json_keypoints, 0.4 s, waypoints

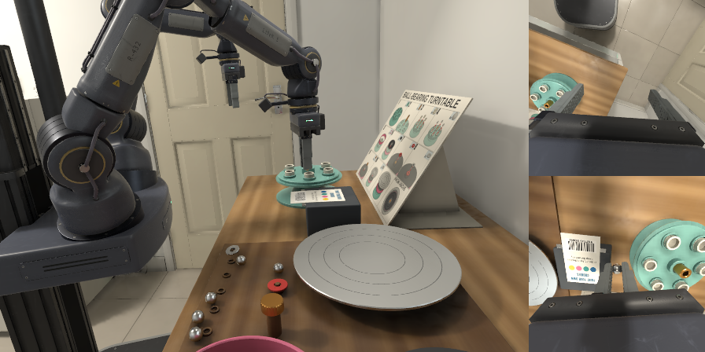R 519 -109 133, 0 0 -100, 10 99 0, 16. L 402 263 267, 0 0 -100, 0 100 0, 110. Base. Camera 282 -843 329, 17 95 -28, 98 -20 -8
{"right": {"points": [518.7, -108.4, 252.5, 516.8, -126.6, 132.6, 520.3, -91.2, 132.4]}, "left": {"points": [402.1, 263.3, 386.6, 402.0, 328.4, 266.7, 402.0, 198.4, 266.6]}, "base": [0.0, 0.0, 0.000]}

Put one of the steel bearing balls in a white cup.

{"right": {"points": [595.7, -1.5, 260.5, 595.0, -11.8, 140.5, 597.0, 8.5, 140.5]}, "left": {"points": [402.2, 263.6, 386.5, 401.9, 328.6, 266.5, 401.9, 198.6, 266.5]}, "base": [-0.1, -0.1, 0.000]}
